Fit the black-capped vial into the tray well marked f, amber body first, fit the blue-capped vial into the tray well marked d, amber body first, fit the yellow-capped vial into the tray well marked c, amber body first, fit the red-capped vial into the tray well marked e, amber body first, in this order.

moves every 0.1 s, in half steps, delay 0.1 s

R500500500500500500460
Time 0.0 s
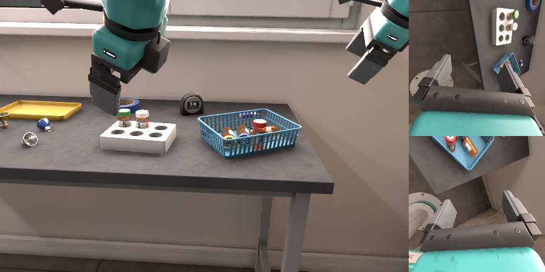C523 R578530421469584545525462589094 L472531370476582551539460583094

R495504504502498501460
R487512513502496504460
R472522524503492509500
R455534537506486516500
R439542551503478524500
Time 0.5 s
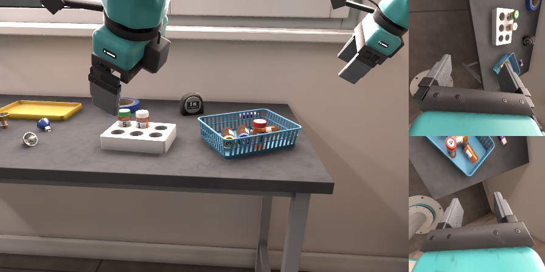C523 R573534425462581545523461589058 L472531370475582551539460583094

R426548559496474527500
R427546557492474526500
R443536546491476520500
R458526534491478513500
R462526527491478506500
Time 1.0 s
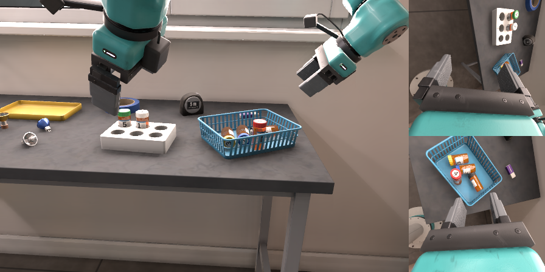C523 R555546439436572528508470595050 L472531370475582551539460583094

R465528527487476501500
R467530524486476495500
R470536523485476487500
R473540523486476478500
R477546523487480469500
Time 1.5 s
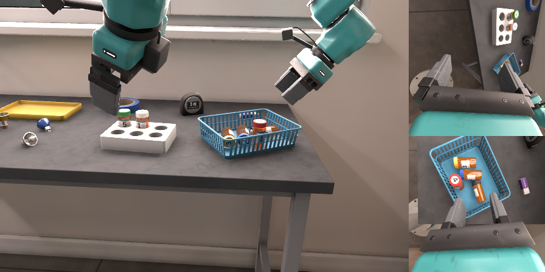C523 R546555446439579502484484597050 L472531370475582551539460583094

R482548519487484465500
R485548514491488463500
R493544510496492466500
R497534505497496476500
R501522503499498487500
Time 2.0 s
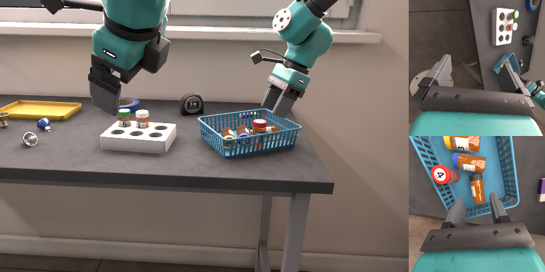C523 R543566449464593491471498596050 L472531370475582551539460583094

hold
R501502498501500498500
hold
hold
R496512499500500500495
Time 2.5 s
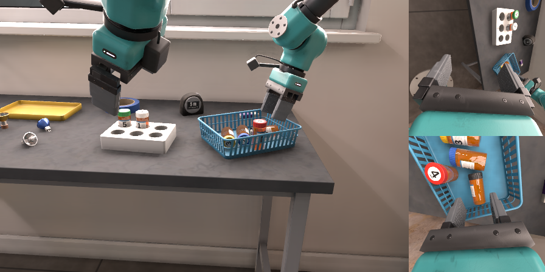C523 R543568449467594491471500596050 L472531370476582551539460583094

R492526497
R491536496497502501500
R492538497
R496536499
R498530499
